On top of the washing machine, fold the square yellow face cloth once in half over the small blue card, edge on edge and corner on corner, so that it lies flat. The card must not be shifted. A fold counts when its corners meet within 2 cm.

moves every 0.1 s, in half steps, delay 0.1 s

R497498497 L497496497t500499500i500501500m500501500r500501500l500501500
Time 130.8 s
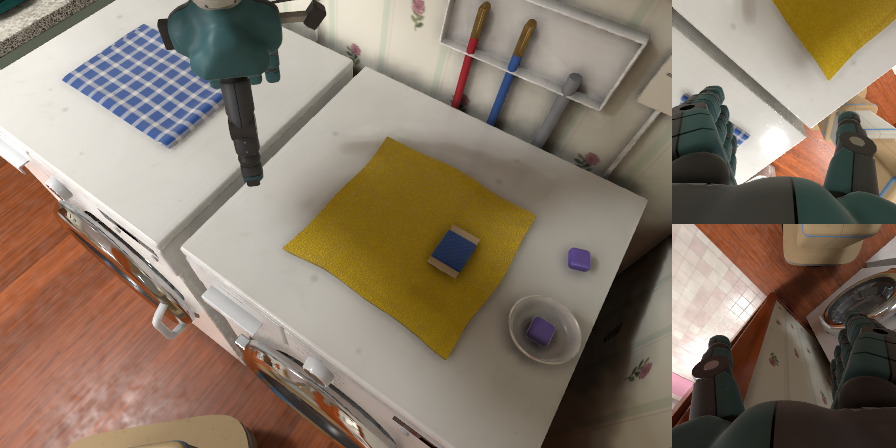C559 R500632183500600499484501599157t500404681i543593684m514593684r486593684l457593684e422592166 L468616364499600499516500401156t500597680i543407683m514407683r486407683l457407683e386560357

L500498494500494500500t500494500i500506500m500506500r500506500l500506500
L505504489500482500500t500488500i500512500m500512500r500512500l500512500
L510508484501472499500t500488500i500512500m500512500r500512500l500512500
L512512481501466499500t500489500i500511500m500511500r500511500l500511500
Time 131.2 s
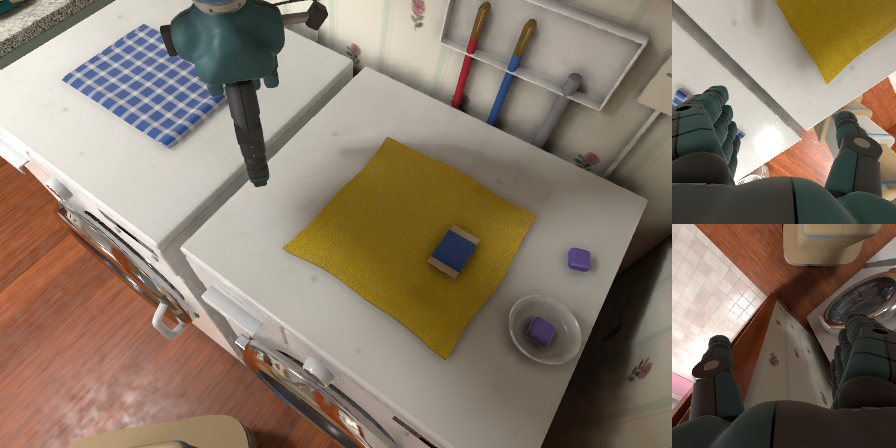C559 R499632183500600499484501599157t500404681i543593684m514593684r486593684l457593684e422592166 L470618362500600499528500404144t500587681i543417684m514417684r486417684l457417684e388562355

L514512477501460499500t500490499i500511500m500511500r500511500l500511500
L515514473500456500500t500490499i500511500m500511500r500511500l500511500
L518514470500454500500t500490500i500511500m500511500r500511500l500511500
L519516468501450499500t500489500i500511500m500511500r500511500l500511500
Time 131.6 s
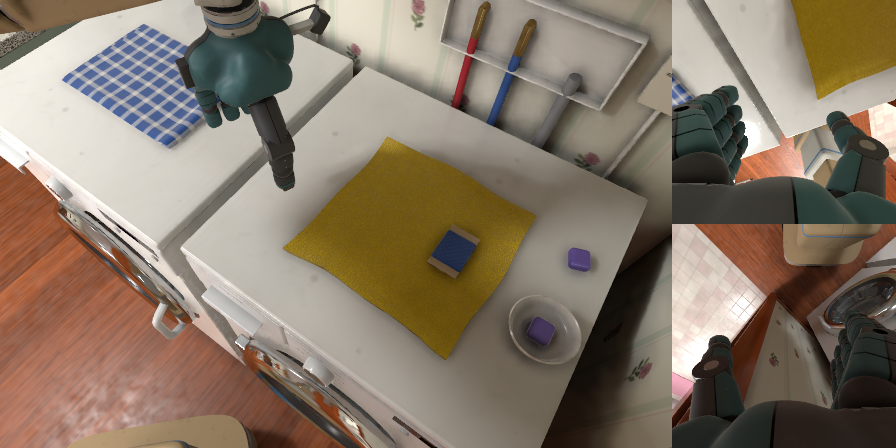C559 R499632183500600499484501599157t500404681i543593684m514593684r486593684l457593684e422592166 L473621357500600500554500416123t500577681i543428684m514428684r486428684l457428684e390566351

L519516466501450499500t500489500i500511500m500511500r500511500l500511500
L518514464501452499500t500489500i500511500m500511500r500511500l500511500
L518512464500452500500t500489500i500511500m500511500r500511500l500511500
L518510464500452500500t500489500i500511500m500511500r500511500l500511500
